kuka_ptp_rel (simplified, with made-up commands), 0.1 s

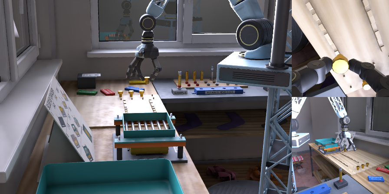R joints 18 30 24 125 -25 29 27, 579 22 168, 0 0 -100, 100 -2 0, 24, tips 0 -25 175, 30 95 176, 0 22 177, -30 95 176. Torso joints 514. Base. Camera -197 1828 627, 38 -88 -28, -92 -40 0

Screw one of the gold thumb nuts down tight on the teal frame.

PTP_REL {A1 -2.84, A2 -0.11, A3 0.46, A4 0.47, A5 -0.59, A6 -0.24, A7 2.77}
GRIP(9.0)
